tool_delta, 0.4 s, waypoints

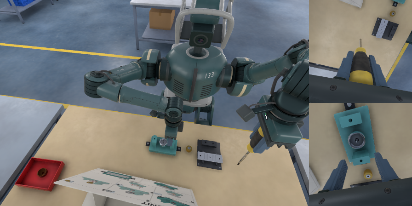R 69 699 425, 0 100 0, 18 0 98, 56. L 264 410 234, 0 100 1, 13 -1 99, 29. Base. Camera 790, 0 74 67, 100 1 0

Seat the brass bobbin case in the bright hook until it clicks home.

R418503520500500500500 L499500500500500500471
